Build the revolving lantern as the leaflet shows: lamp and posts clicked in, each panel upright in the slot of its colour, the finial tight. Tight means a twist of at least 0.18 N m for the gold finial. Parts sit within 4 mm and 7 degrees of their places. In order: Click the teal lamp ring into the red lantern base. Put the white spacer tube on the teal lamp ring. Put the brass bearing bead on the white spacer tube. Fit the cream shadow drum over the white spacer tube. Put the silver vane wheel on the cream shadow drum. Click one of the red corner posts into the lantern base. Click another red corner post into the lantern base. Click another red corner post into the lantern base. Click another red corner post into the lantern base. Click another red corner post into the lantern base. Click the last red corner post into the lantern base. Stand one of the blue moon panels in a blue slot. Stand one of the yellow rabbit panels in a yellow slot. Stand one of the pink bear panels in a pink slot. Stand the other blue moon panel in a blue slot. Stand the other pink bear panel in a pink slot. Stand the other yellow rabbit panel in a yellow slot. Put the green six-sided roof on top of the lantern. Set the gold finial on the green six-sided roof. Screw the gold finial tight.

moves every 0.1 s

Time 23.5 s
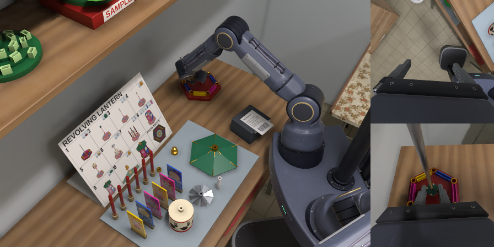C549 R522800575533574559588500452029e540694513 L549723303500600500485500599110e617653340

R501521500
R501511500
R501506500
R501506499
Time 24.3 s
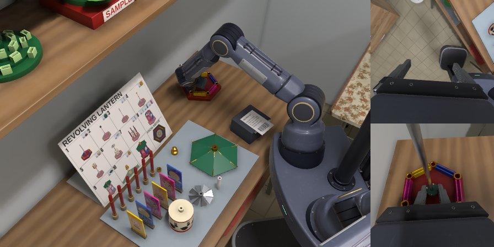C549 R522807576533573560588501452029e537699513 L549723303500600500485500599110e617652340

hold
R501508500
R501504500
R501500500
R501497500
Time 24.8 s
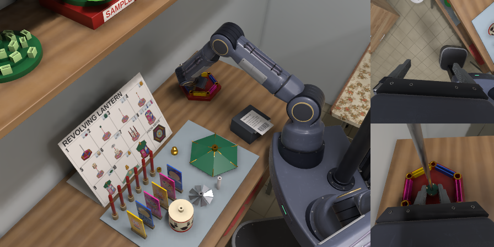C549 R522807576533574559588500452029e538699514 L549723303500600500485500599110e617653340

hold
hold
hold
hold
R501499499500500500510
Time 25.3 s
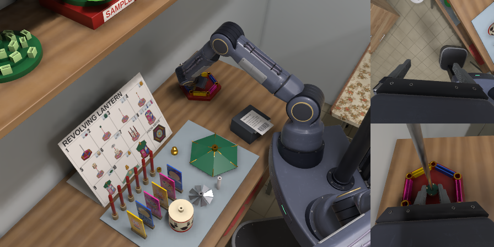C549 R522807576532574559588500452029e538698514 L549723303500600500485500599110e617653340

hold
hold
hold
hold
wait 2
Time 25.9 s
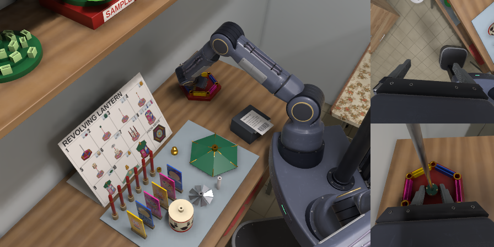C549 R522807575532574559588500452039e538698513 L549723303500600500485500599110e617652340

R499486497
R497474490
R494471474
R493476458
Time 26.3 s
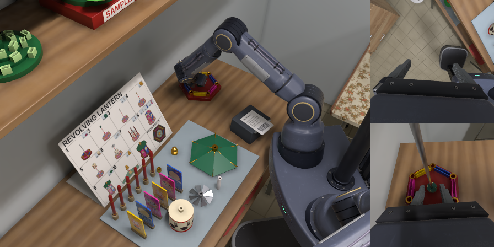C549 R521798570532574559588500452039e540691510 L549723303500600500485500599110e617653340

R493478449
R496482447500500500490
R499486447
R501488446
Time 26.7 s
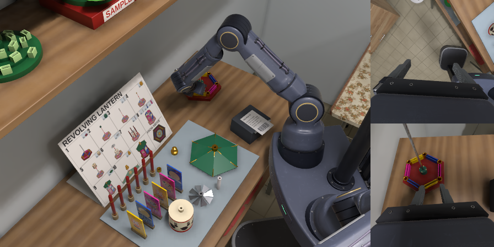C549 R518790547532574559588501453039e541682499 L549723303500600500485500599110e617653340

R504492446
R506495446
R508497445e499493482
R510499446
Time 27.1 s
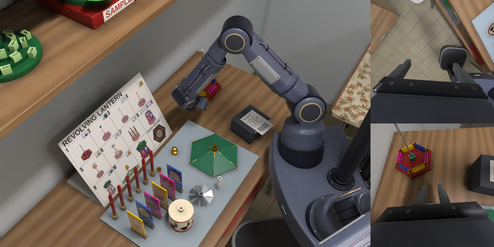C549 R520788524532574560588501452029e541677490 L549723303500600500485500599110e617652340

R510500445
R510500446
R510500446
R510500447499501500500
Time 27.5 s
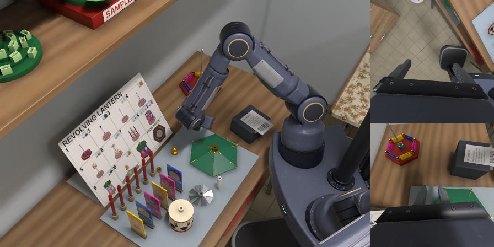C549 R524788500532574560588501453029e540675480 L549723303500600500485500599110e617652340

R511500445
R510500447
R510500447
R510501446
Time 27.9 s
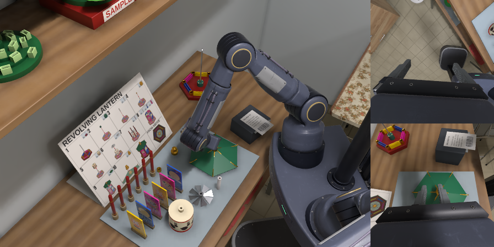C549 R528788476532574559588501452029e538676468 L549723303500600500485500599110e617652340

R511501445
R510501447
R510501448
R510502450
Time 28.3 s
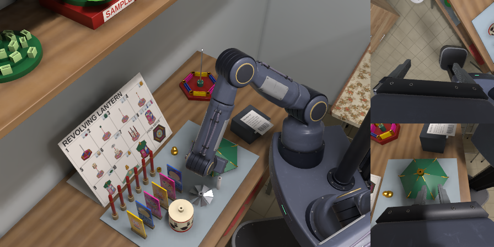C549 R533788452532574559588501452029e538680454 L549723303500600500485500599110e617652340

R508502461
R505501474
R503500488
hold
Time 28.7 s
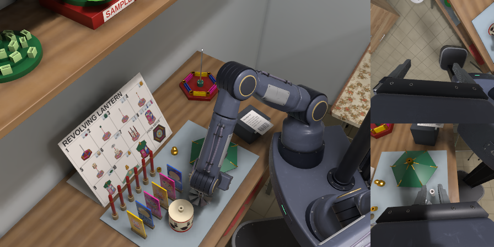C549 R535789439532574559588500452029e538683446 L549723303500600500485500599110e617652340

hold
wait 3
R500500502
hold
hold
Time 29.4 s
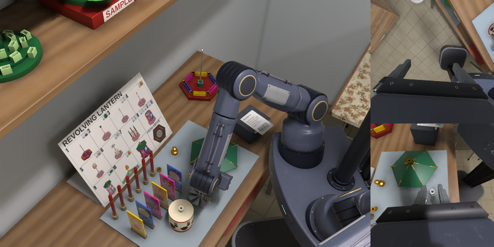C549 R535789440532574559588500452029e538683446 L549723303500600500485500599110e617652340

hold
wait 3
R501509502
R501519502
R501521502
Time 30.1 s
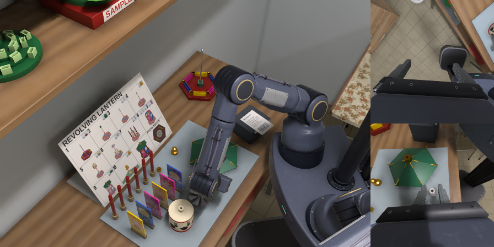C549 R535794440532574559588500452029e536685445 L549723303500600500485500599110e617652340

R500516502
R500509501
hold
R501500501
R501500501500500500471
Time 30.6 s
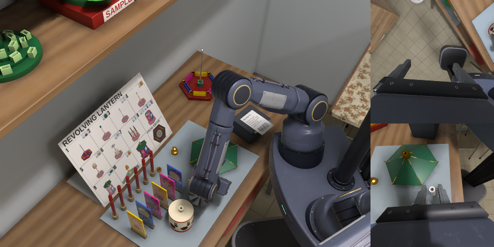C549 R535798440532574559588500452029e535688444 L549723303500600500485500599110e617652340

hold
R501499501
hold
hold
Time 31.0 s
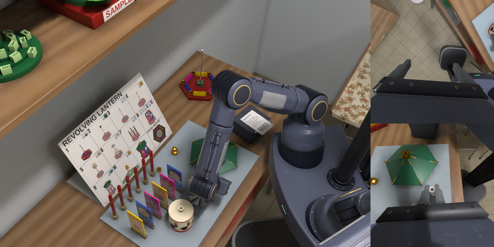C549 R535798440532574559588500452013e535688444 L549723303500600500485500599110e617652340

hold
hold
hold
R501492501
R501483501
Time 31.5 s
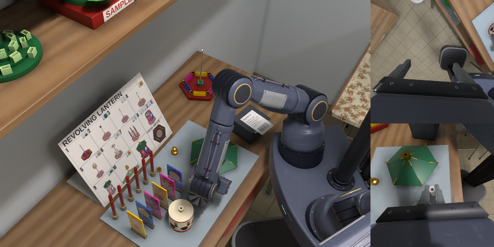C549 R535796440532574559588500452012e535688444 L549723303500600500485500599110e617652340

R501475501
R500473504
R498474522
R496477541
